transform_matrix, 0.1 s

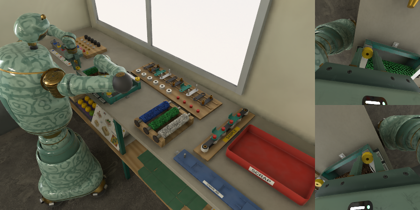R 351 -202 82, 0 -1 -100, -95 31 0, 31. L 353 198 84, -1 0 -100, 100 5 -1, 31. Base. Camera -142 -1180 888, 51 56 -66, 73 -68 -2
right matrix: -0.309 -0.951 -0.002 0.351 -0.951 0.309 -0.006 -0.202 0.006 0.000 -1.000 0.082; gripper: 0.031
left matrix: -0.045 0.999 -0.006 0.353 0.999 0.045 0.003 0.198 0.003 -0.006 -1.000 0.084; gripper: 0.031
base: 0.000 0.000 0.000

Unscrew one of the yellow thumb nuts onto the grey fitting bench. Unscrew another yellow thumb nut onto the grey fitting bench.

right matrix: 0.206 -0.979 -0.006 0.350 -0.979 -0.206 -0.001 -0.203 0.000 0.006 -1.000 0.081; gripper: 0.022
left matrix: -0.528 0.849 -0.007 0.353 0.849 0.528 -0.001 0.197 0.003 -0.006 -1.000 0.084; gripper: 0.022
